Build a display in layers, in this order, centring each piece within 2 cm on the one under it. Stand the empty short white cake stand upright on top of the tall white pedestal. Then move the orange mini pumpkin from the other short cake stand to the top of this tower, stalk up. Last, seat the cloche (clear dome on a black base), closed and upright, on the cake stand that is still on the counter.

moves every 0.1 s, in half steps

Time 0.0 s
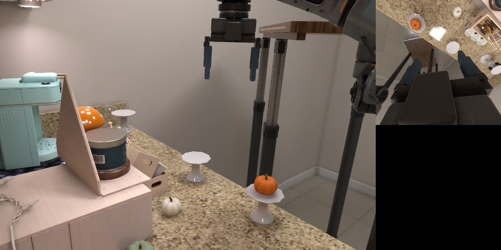C518 R523527418500600500401500513094e597503379

R501496502
R501506508498504501500
R499520517495510504500
R497542535492516507500
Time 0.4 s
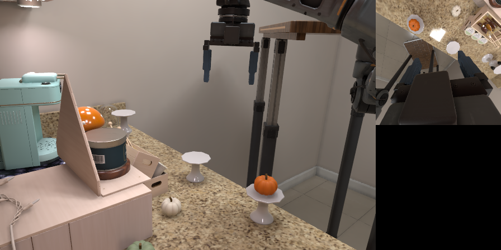C518 R523531420498600498401499517094e596503379

R496560550490522508500
R494574563488526508500
R495582567486530509500
R495576565485532511500
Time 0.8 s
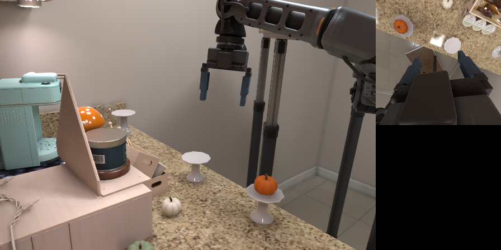C518 R521547433491599490407496536094e592509379

R495566554485532511500
R494550544487532511500
R494538534487532511500
R496528525485532511500
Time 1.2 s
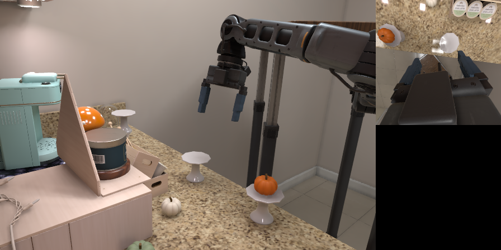C518 R520558441480596483418493557094e587513380

R496520518485532511500
R495522516485532511500
R494528519485532511500
R489538525485532511500
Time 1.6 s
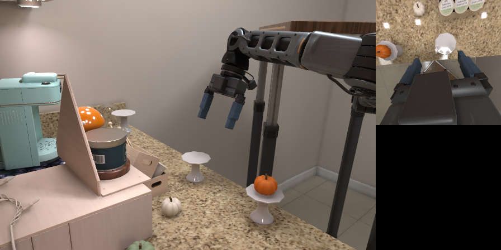C518 R518564444468592478434495575094e585514381

R486552528484532510500e479528505
R480560523484532510500e477538506
R475564513487528511500e485536501
R478552503492520507500e493530498
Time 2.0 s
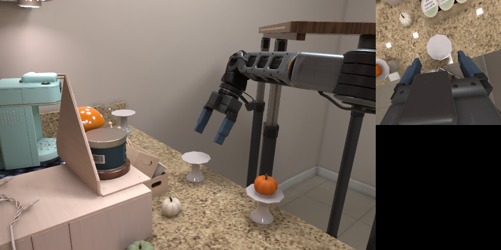C518 R514575447458588476450499587094e581520382

R485532501
R494514500
R498506501
R498502501
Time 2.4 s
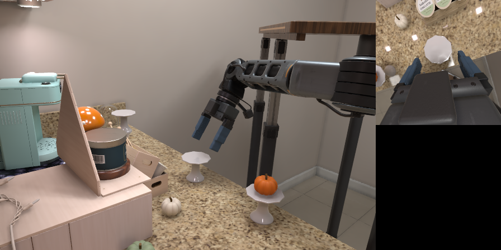C518 R511581447456587477454500589094e581523382

hold
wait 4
R503494501
R503494503
hold
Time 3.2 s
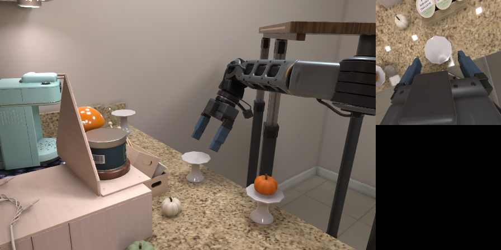C518 R511580447456587477454500589094e581523382

hold
R500498500
R492508496
R485520492498498501500
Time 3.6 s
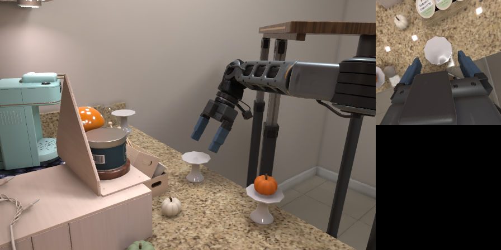C518 R510582446456587477454500589094e580524382

R478532491
R478538491
R480534492
R485526494
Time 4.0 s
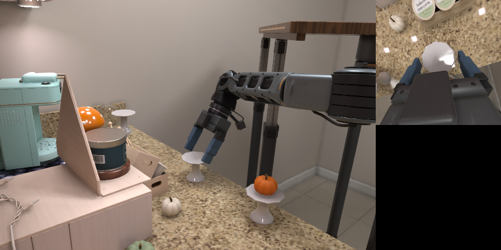C518 R506589444456587476453501588094e579528382

R493514498
R497506499
hold
hold
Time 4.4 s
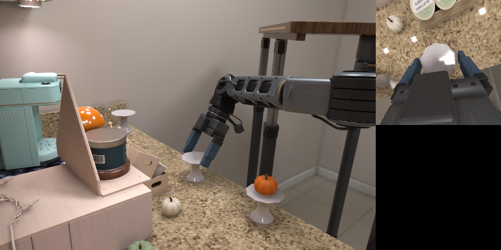C518 R505591444456587476453501588094e578530382

hold
R501496502500500500482
hold
hold
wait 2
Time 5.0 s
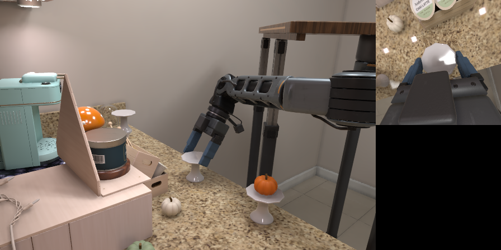C518 R505591444456587476453501588084e578530382

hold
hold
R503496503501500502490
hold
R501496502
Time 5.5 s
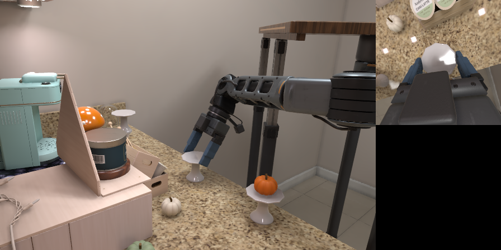C518 R505591444455586476453500588084e579530382

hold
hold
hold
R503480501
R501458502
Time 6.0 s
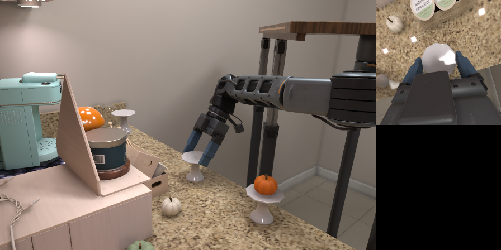C518 R505591444456586476453500588084e579529382

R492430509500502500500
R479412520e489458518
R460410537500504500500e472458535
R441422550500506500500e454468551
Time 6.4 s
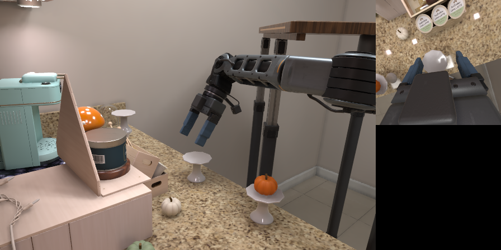C518 R500575447455587478455500589082e576521386

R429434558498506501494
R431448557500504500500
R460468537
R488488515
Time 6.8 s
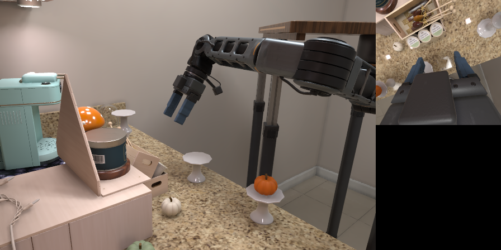C518 R487564458455587479457500590076e567516397

hold
R503498501
R510498499
R523502494
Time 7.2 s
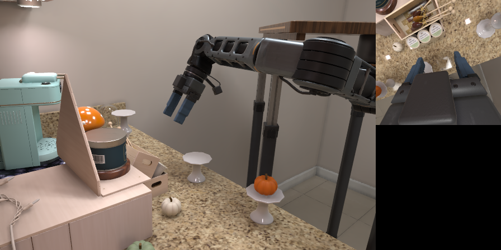C518 R488564458455587479457500590076e567516397

R547506488500498500500
R576510481
R595516476500496500500
R600526471500496500500
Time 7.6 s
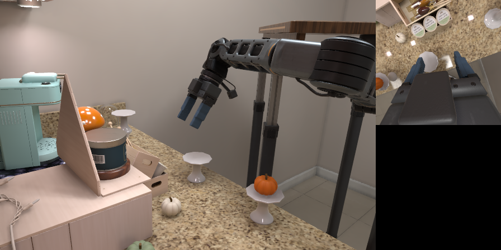C518 R501567454455587478456500590076e574516389

R582538468500494500518e544520456
R549552471499494498500
R520554478499494498500
R502538487
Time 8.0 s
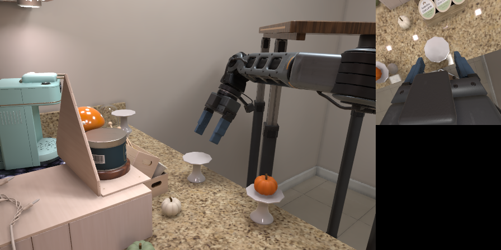C518 R513577447456587476452500588080e581521382

R496518495
R496506499
R498502501
R498500501
